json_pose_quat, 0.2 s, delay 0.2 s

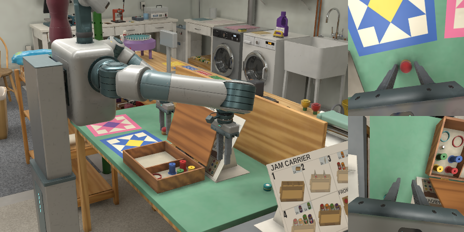R 510 -295 143, 0 0 -100, 0 100 0, 39. L 607 377 23, -1 0 -100, 0 100 0, 58. Base. Camera -477 -1597 913, 47 81 -34, 87 -50 0
{"right": {"position": [0.510, -0.295, 0.143], "rotation": [0.001, -0.002, 1.000, 0.001], "gripper": 0.039}, "left": {"position": [0.607, 0.377, 0.023], "rotation": [0.003, -0.001, -1.000, -0.001], "gripper": 0.058}, "base": [0.000, 0.000, 0.000]}

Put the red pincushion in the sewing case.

{"left": {"position": [0.606, 0.376, 0.022], "rotation": [-0.001, 0.002, -1.000, -0.002]}}
